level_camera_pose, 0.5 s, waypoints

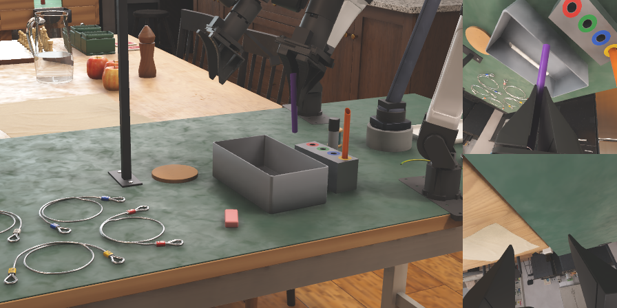R -25 397 1819, -58 78 -25, 32 -6 -95, 75. L 127 341 1386, -37 89 -27, 82 18 -54, 10. Camera 505, 1 31 95, 100 -2 0
R494599705442578475532494405075 L532585597463589473582518446010

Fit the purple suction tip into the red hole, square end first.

L540589607443575467549499413005
